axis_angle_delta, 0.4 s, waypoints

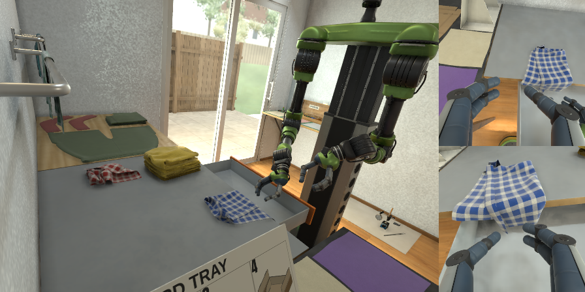R 489 -6 827, 80 -1 -60, -1 -100 -1, 36, tips 0 -27 145, 12 26 146, -12 26 147. L 472 176 986, 73 0 -69, 0 -100 0, 40, tips 0 29 145, 12 -28 147, -12 -28 147. Base. Camera 1227 550 1382, -59 -72 -36, -80 59 12

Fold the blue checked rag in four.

right position: 0.4 1.6 -4.0; rotation: -0.25 -0.95 0.18 2.1; thumb: 0.0 0.0 0.0; index: 0.0 0.0 0.0; middle: 0.0 0.0 0.0
left position: 0.0 0.4 -0.4; rotation: -0.12 -0.99 0.00 1.2; gripper: 4.0; thumb: 0.0 0.0 0.0; index: 0.0 0.0 0.0; middle: 0.0 0.0 0.0
base: 0.0 0.0 0.0
